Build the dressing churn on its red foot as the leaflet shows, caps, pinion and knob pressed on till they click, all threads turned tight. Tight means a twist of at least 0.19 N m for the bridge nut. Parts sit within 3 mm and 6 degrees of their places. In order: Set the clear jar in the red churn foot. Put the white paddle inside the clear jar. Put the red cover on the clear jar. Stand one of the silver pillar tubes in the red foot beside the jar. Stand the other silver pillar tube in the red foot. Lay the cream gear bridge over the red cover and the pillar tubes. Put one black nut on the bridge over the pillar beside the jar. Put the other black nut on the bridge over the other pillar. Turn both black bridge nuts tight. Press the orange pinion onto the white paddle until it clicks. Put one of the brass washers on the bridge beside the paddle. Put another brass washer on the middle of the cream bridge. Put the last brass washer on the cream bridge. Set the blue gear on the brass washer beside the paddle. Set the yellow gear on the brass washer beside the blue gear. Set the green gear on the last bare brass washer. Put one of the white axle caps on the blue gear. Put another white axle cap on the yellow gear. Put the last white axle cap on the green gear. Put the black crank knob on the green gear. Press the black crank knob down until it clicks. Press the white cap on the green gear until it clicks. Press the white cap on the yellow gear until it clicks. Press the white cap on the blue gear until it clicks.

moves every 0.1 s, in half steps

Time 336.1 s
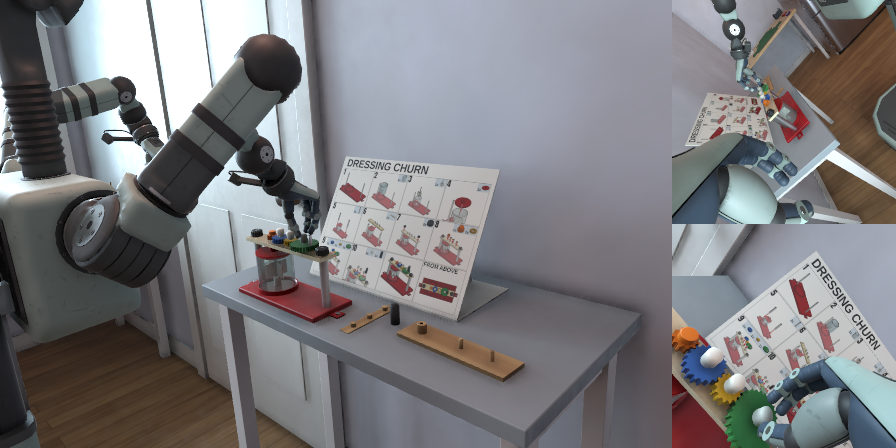C516 R477577508503600503572495569016t511524605i521553606m505552605r491536547e476500432 L384563584501600501420500559025t513480604i520442605m505442605r492466555e324513552

R539476469t501494500i500506500m500507500r500499504
R564504452500502500500i499507500m500507500r500499505
R584534439m500505500r501499505
R596552434
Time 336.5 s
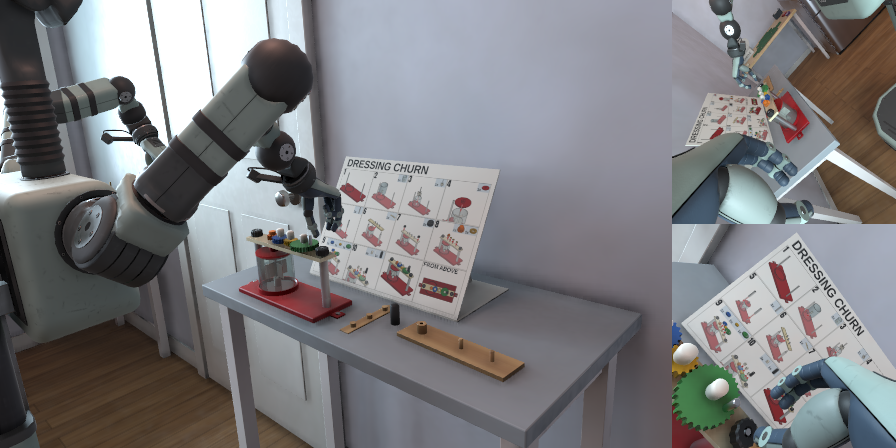C516 R490578499503600503572496569029t512518604i520560606m505560605r491534553e482504420 L384562584501600501420500559025t513480604i520442605m505442605r492466555e324513552

R596560434r500500502e547572426
R593562434498500501500r500500501e539576426
R588564434
R574566446
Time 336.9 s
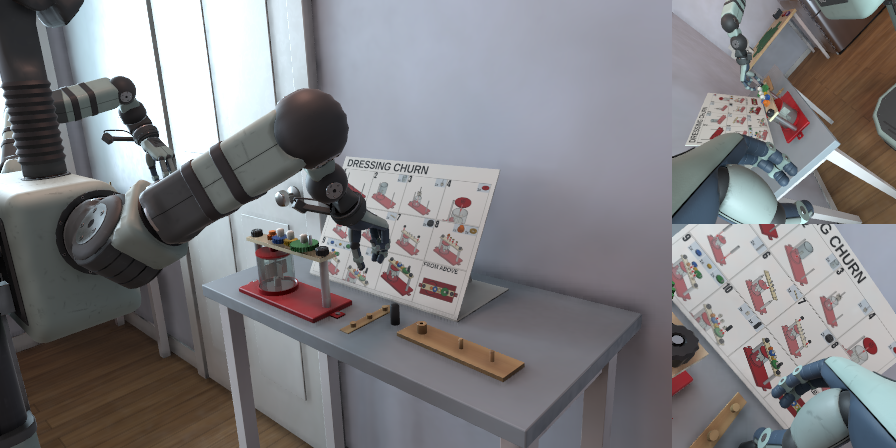C516 R511591485502600502572497569030t512518604i520561606m505560605r492534555e490519403 L384562584501600501420500559025t513480604i520442605m505442605r492466555e324513552

R554564462
R529554478
R509538492
R501520497
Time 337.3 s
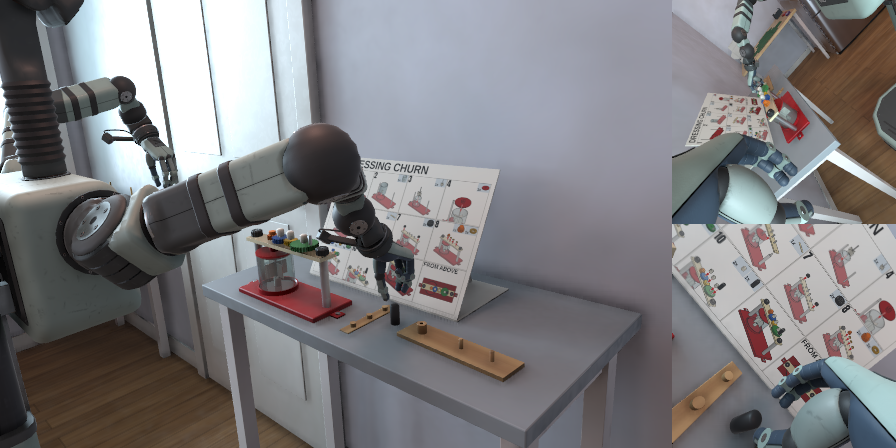C516 R519603480502600502572497569030t512518604i520561606m505560605r492534555e492527399 L384562584501600501420500559025t513480604i520442605m505442605r492466555e324513552

hold
hold
hold
R498506501
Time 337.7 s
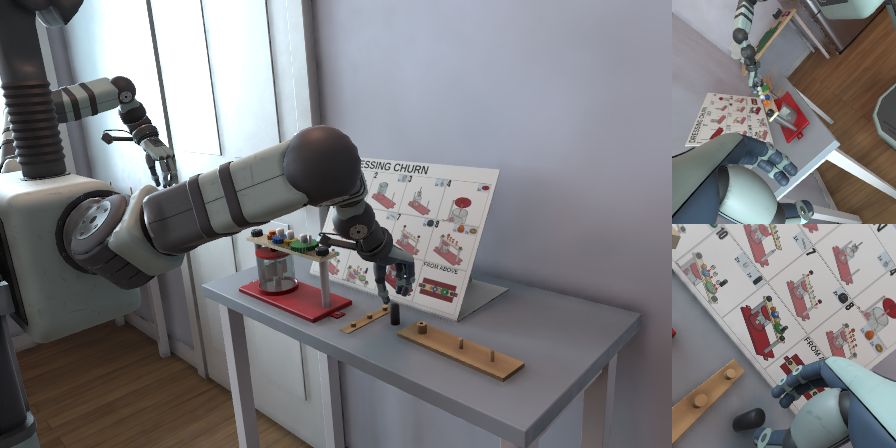C516 R519604480503600502572497569030t512518604i520561606m505560605r492534555e492528399 L384562584501600501420500559025t513480604i520442605m505442605r492466555e324513552

R498514501
R497520499
R499524498500498500500t500502500i500497500m500498500
R499522498i500498500
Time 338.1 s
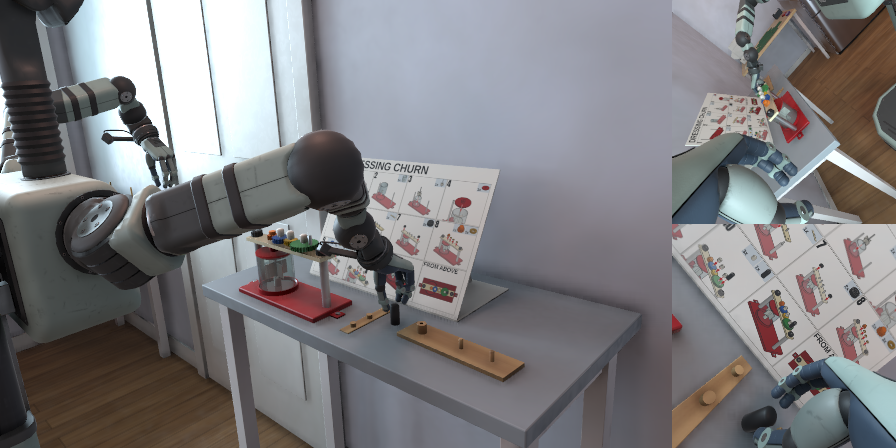C516 R519609480503600502572497569028t512518604i520559606m505560605r492534555e493529400 L384562584501600501420500559025t513480604i520442605m505442605r492466555e324513552

R499518498t501505499i500497499m500498499
R499510498t500501500i500498500m500499500
R499506498i500499500
Rt500504499i500497499m500498499
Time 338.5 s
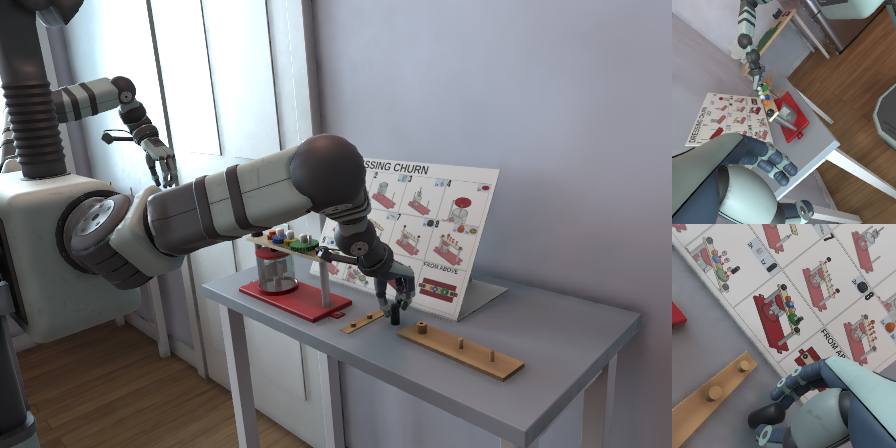C516 R519612480503600502572497570025t513520604i520557605m505558605r492534555e494530401 L384562584501600501420500559025t513480604i520442605m505442605r492466555e324513552

Rt500501500i500499500m500499500
Rt500503500i500498500m500497500
Rt500503501i500497501m500497501
Ri500496500m500496500
Rt500504500i500495500m500495500
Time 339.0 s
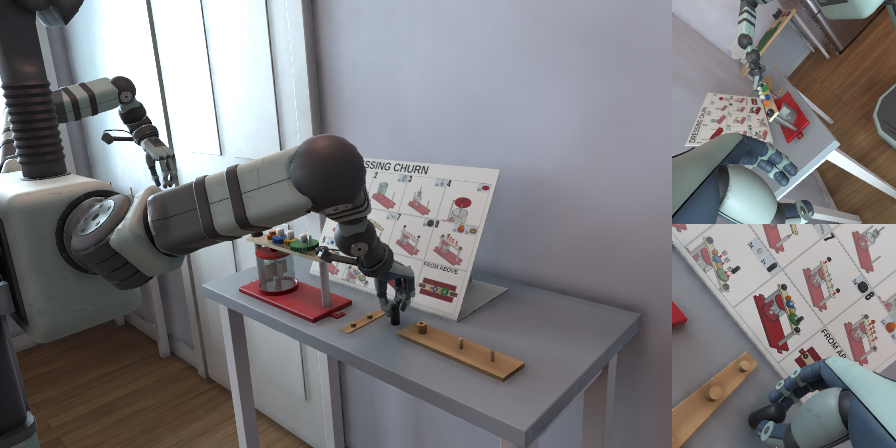C516 R519612480503600502572497570017t513524605i520553606m505554605r492534555e494530401 L384562584501600501420500559025t513480604i520442605m505442605r492466555e324513552

Rt500505500i500494500m500495500
Rt500505500m500495500
Rt500503499i500498499m500499499
Rt501509497i499497498m500497498r500500499
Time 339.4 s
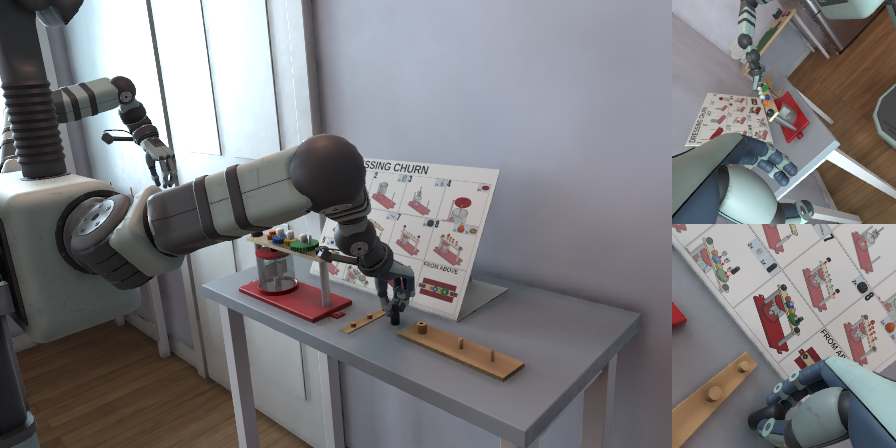C516 R519611480503600502572497570012t513525605i520550606m505551606r492534555e494530401 L384562584501600501420500559025t513480604i520442605m505442605r492466555e324513552

Rt501514495i499495497m500495497r500500497
Rt501515495i499494498
Ri499492497m500493497
Ri499492498r500500498
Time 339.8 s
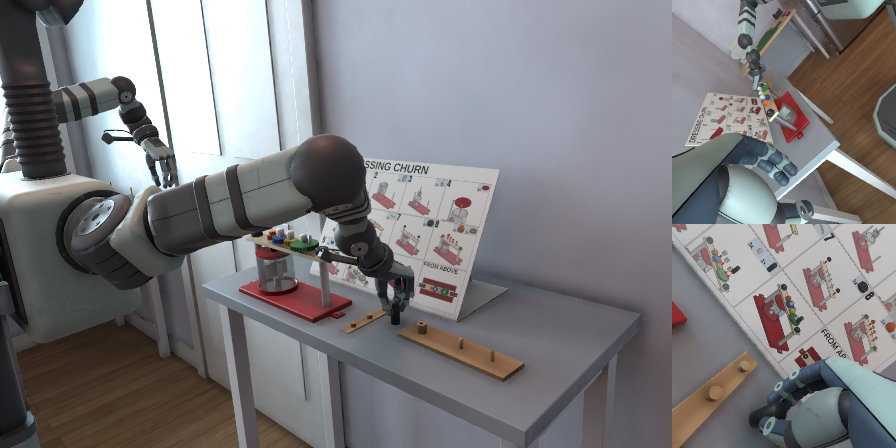C516 R519612480503600502572497570011t513528604i520550605m506551605r492534552e494530401 L384562584501600501420500559025t513480604i520442605m505442605r492466555e324513552

Rr500500498
Ri498493498m499493497r500500498
hold
R499496498r500500498
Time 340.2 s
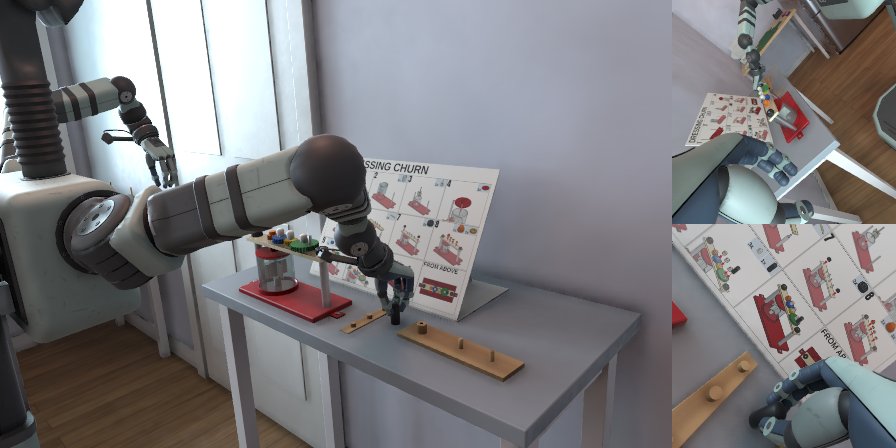C516 R519612480503600502572497570010t513527604i520550605m505551605r492534550e494530401 L384562584501600501420500559025t513480604i520442605m505442605r492466555e324513552

R496482501
R492466503
R482450509r500501499
R468438517
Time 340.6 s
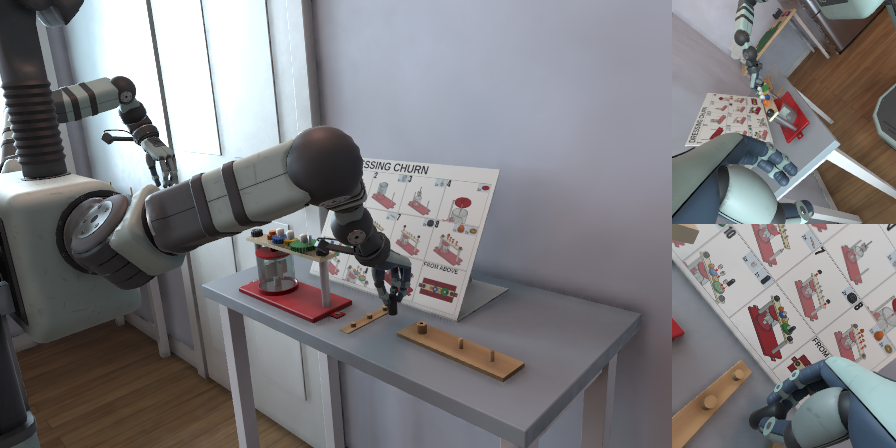C516 R518607481503600502572497570010t513527604i520550605m505551605r492534549e493527401 L384562584501600501420500559025t513480604i520442605m505442605r492466555e324513552

R451424528e489456527
R439416538
R432412543r500501499
R429410542
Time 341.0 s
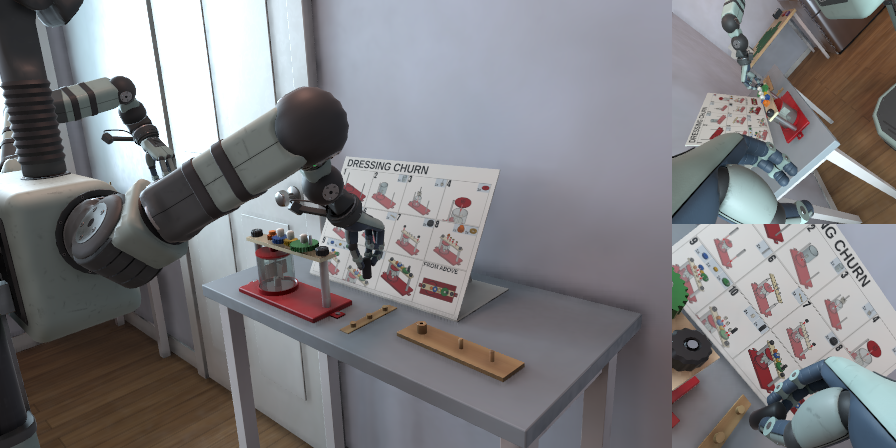C516 R507590488503600502572497570010t513527604i520550605m505551605r492535548e489515408 L384562584501600501420500559025t513480604i520442605m505442605r492466555e324513552

R429412542
R428418543
R428426543
R431438541
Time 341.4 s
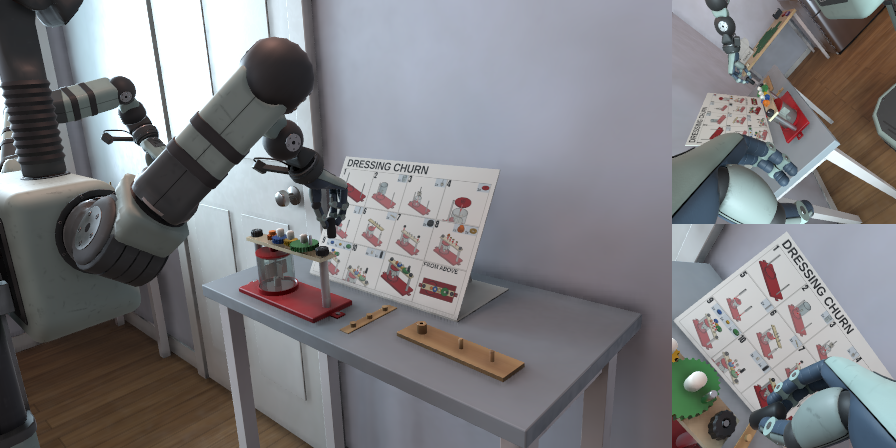C516 R489570499503600502572497570010t513527604i520550605m505551605r492536547e479501418 L384562584501600501420500559025t513480604i520442605m505442605r492466555e324513552

R446468531
R464496522e488492537
R481516511e502506528
R494526502
